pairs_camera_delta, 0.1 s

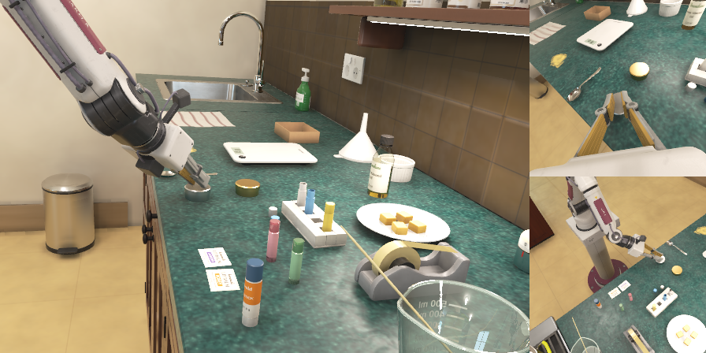R -134 2 930, 31 38 87, 89 22 -41, 16. Camera 359, 9 -94 -32

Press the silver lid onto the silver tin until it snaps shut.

position x=+0 y=-16 z=-7 rotation rx=-1.3 ry=-0.3 rz=+0.4 grip=+40
